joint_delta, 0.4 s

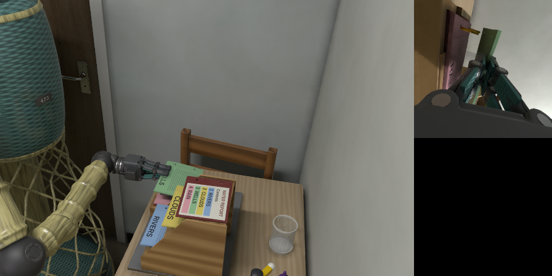R joints 47 17 73 119 -50 92 1, 516 190 117, 95 30 0, 0 1 100, 5. Torso joints 728. Camera 1123 -711 974, -37 75 -55, 88 47 5

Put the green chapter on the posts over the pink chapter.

R494499490478490494520495
